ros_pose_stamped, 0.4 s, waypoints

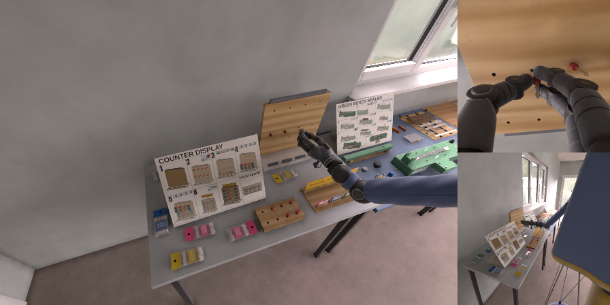R 883 -444 947, 97 24 0, -24 95 18, 0, tips 0 -13 176, 15 9 178, -15 12 178. Base. Camera 137 -15 1596, 71 -5 -70, -8 -100 -1
pose: {position: {x: 0.8829, y: -0.4440, z: 0.9465}, orientation: {x: -0.022, y: 0.708, z: 0.151, w: 0.690}}
gripper: {position: 0.0004}
thumb: {thumb_x: 0.0000, thumb_y: -0.0126, thumb_z: 0.1763}
index: {index_x: 0.0152, index_y: 0.0088, index_z: 0.1775}
middle: {middle_x: -0.0152, middle_y: 0.0117, middle_z: 0.1780}
base: {forward: 0.0000, left: 0.0000, turn_left: 0.000}

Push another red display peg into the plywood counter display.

pose: {position: {x: 0.8846, y: -0.4431, z: 0.9455}, orientation: {x: -0.021, y: 0.707, z: 0.151, w: 0.690}}
gripper: {position: 0.0000}
thumb: {thumb_x: 0.0000, thumb_y: -0.0106, thumb_z: 0.1756}
index: {index_x: 0.0152, index_y: 0.0081, index_z: 0.1771}
middle: {middle_x: -0.0152, middle_y: 0.0097, middle_z: 0.1773}
